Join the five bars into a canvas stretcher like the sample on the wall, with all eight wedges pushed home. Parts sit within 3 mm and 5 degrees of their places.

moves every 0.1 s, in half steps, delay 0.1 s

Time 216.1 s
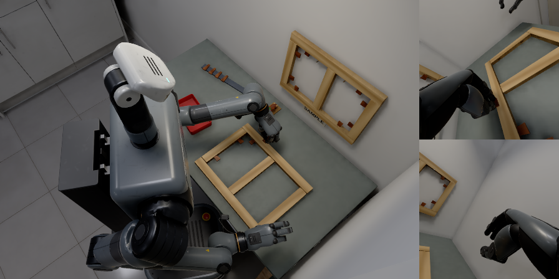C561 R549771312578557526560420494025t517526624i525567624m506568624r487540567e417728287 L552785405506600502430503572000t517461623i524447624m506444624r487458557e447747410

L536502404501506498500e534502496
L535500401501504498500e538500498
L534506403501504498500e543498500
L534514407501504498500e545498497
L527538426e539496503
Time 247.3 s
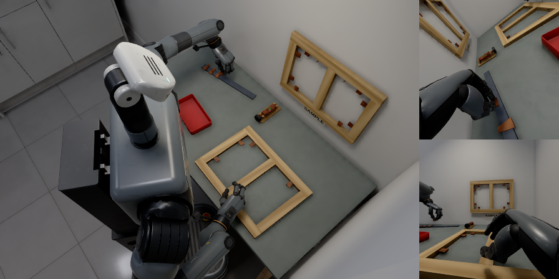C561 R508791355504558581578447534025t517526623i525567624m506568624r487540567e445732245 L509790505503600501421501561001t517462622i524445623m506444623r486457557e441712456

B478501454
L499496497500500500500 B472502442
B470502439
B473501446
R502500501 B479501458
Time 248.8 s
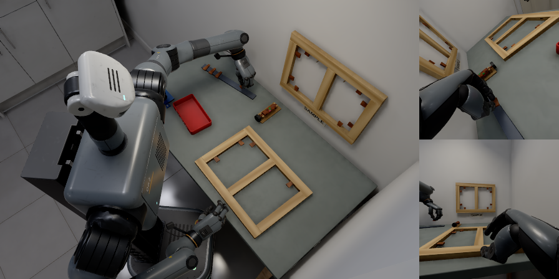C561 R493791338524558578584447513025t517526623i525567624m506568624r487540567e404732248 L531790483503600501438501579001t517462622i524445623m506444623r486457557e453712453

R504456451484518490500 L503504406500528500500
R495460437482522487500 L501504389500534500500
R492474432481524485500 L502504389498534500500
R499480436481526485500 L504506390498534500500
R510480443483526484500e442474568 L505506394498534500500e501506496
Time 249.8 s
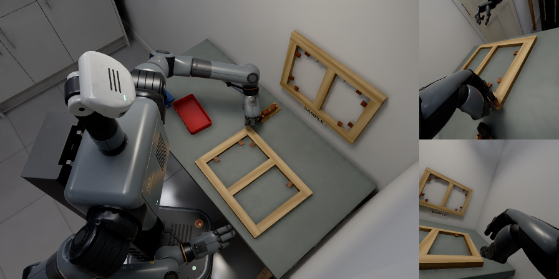C561 R503776311564564542571430499025t517526623i525567624m506568624r487540567e380722270 L534792430503600500490501600001t517462622i524445623m506444623r486457557e449717450

R565474485490522481500 L505506394498534500500
R542484490493514488500 L506504392498532500500
L504502392500532500500
L504502390500534500500
L506504392500534498500
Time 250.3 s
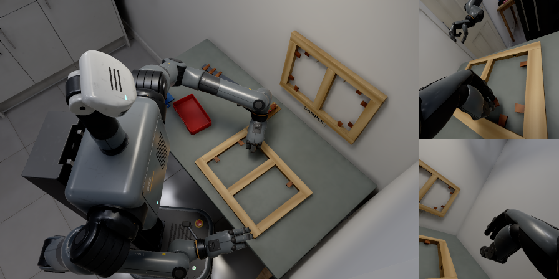C561 R517771308577558526561421495025t517526623i525567624m506568624r487540567e385727286 L535793400503600498522501597001t517462622i524445623m506444623r486457557e459723445

L506504392500534498500
L506504392498534500500
L507504395498532500500
L506504392500532500500
L505504394500532498500
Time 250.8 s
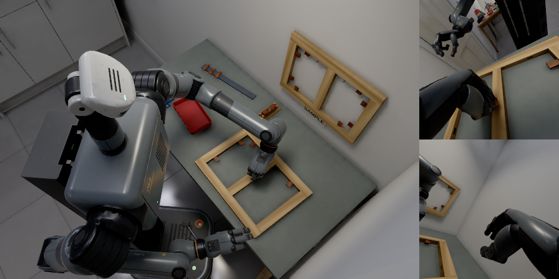C561 R516771308577558526561421495025t517526623i525567624m506568624r487540567e384727287 L536794369504600497553501585001t517462622i524445623m506444623r486457557e475730432

L506504392499532498500
L505504396499532498500
L505504404500530498500
L505510439500520500500
L500516473
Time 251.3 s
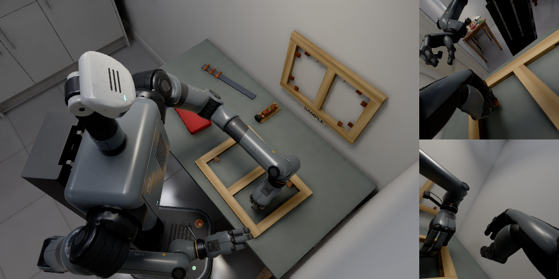C561 R516771308577558526561421495025t517526623i525567624m506568624r487540567e384727287 L537795340504600497576499565001t517462622i524445623m506444624r486457557e491733413

L499512494
L500504502
hold
L500500500
hold
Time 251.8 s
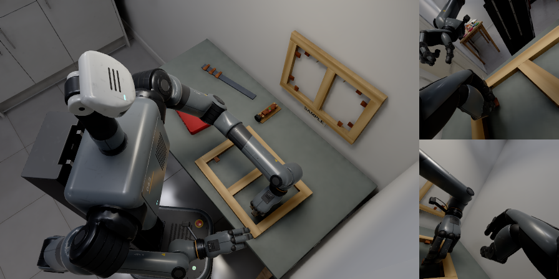C561 R516771308577558526561421495025t517526623i525567624m506568624r487540567e384727286 L537798337504600496578499562001t517462622i524445623m506444624r486457557e493733409

hold
L500500500500502500500
hold
hold
hold
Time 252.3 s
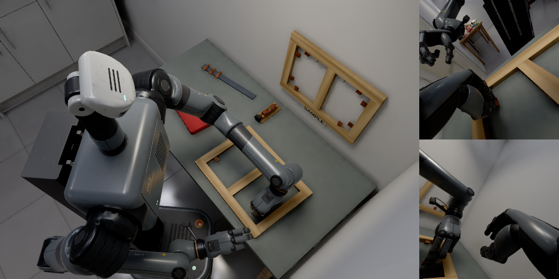C561 R516771308577558526561421495025t517526623i525567624m506568624r487540567e385727286 L538798337504600496579499561001t517462622i524445623m506444624r486457557e493733409

hold
L500498500
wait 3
L499502494498498500500
L501506488498496501500
L500512490
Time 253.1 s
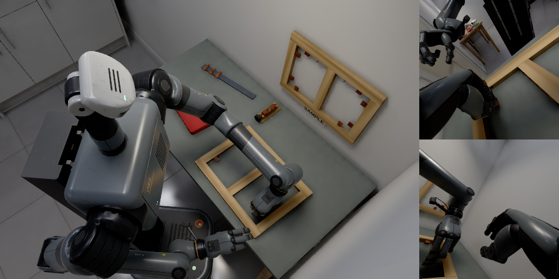C561 R516771308577558526561421495025t517526623i525567624m506568624r487540567e384727286 L538798336504600496578500562001t517462622i524445623m506444624r486457557e493733409

L501514494
hold
L500502500
hold
hold
hold
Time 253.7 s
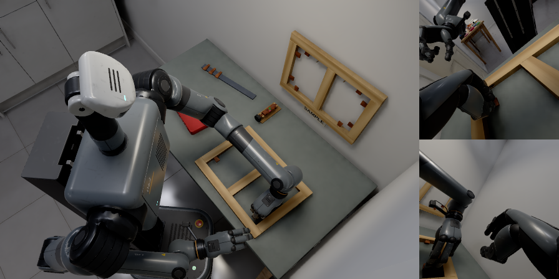C561 R516771308577558526561421495025t517526623i525567624m506568624r487540567e384727286 L538800334503600495578501563001t517462622i524445623m506444624r486457557e493733407

L503502497500498500500
L503504495
L503504495
L501502496
L500502498
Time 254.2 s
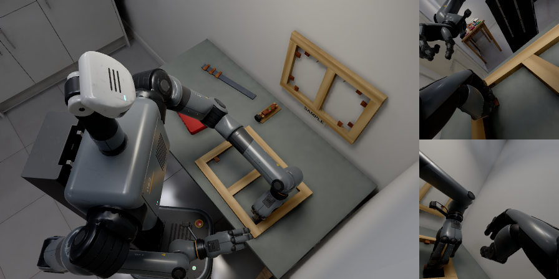C561 R516771308577558526561421495025t517526623i525567624m506568624r487540567e384727286 L538801334503600495577501564001t517462622i524445623m506444624r486457557e494733406

L500502498
L501502496
L503500497
L503498497501500502500
L503498495505500503500t501496499
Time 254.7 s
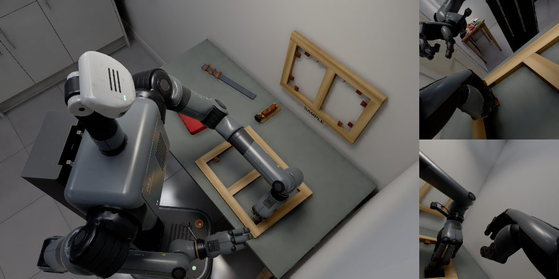C561 R516771308577558526561421495025t517526623i525567624m506568624r487540567e384727286 L539801333503600495577501564000t517462622i524445623m506444623r486457557e494733405

L505498495505500503500
L505498495505500503500
hold
hold
hold
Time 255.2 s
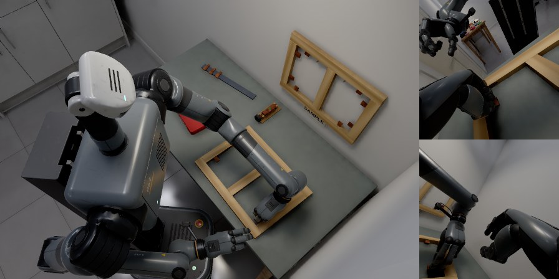C561 R516771307577558526561421495025t517526623i525567624m506568624r487540567e384727286 L540801332500600499577501564000t517461622i524445623m506444623r486457557e496732402

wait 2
L500500498
L503498497
L503498495502502500500
hold
L500500498t500499500i500499500m500501500r500501502
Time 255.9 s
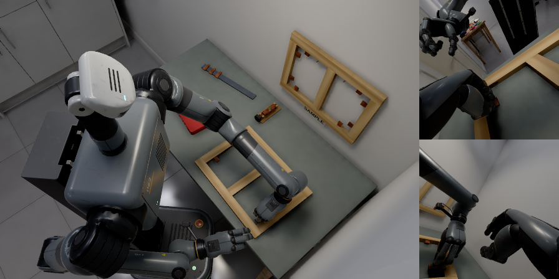C561 R516771308577558526561421495025t517526623i525567624m506568624r487540567e385727286 L540801331500600500578500563000t517461622i524445623m506444623r486457557e497732401

Lt500503501i500495501m500497501r500502506
Lt500507502i501493501m500495501r500502508
Lm500494501r500502507
Lr500500504
Lt500503500i500498500m500497500
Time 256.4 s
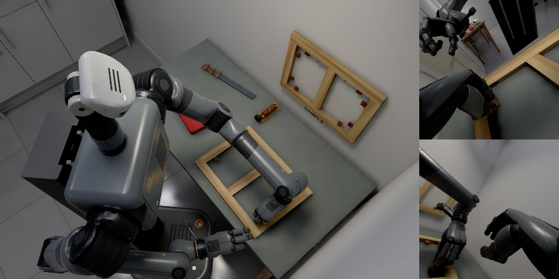C561 R516771308577558526561421495025t517526623i525567624m506568624r487540567e385727286 L540801331500600500578500563011t517467623i525439624m506439625r487460565e497732400

Lt500504500i500496500m500497500
hold
hold
L500496500t500502500i500498500m500498500
L500484500t500503500i500497500m500496500
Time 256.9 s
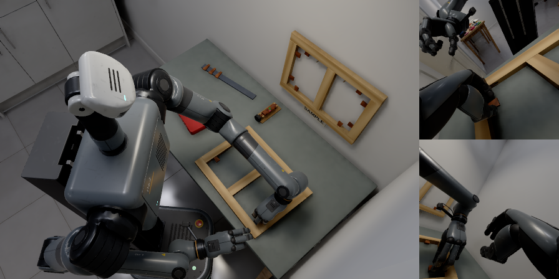C561 R516771308577558526561421495025t517526623i525567624m506568624r487540567e385727286 L540801331500600500578500563020t517471624i525435624m506435625r487460566e497732400

L500470500i500498500m500497500
L502472499500492500500t500507500i501493500m500493500
L502484499500482500500t500512500i501489500m500489500
L500494498498474500500t500516500i501485500m500485500
L501498496499468498500t500518500i502483500m500483500
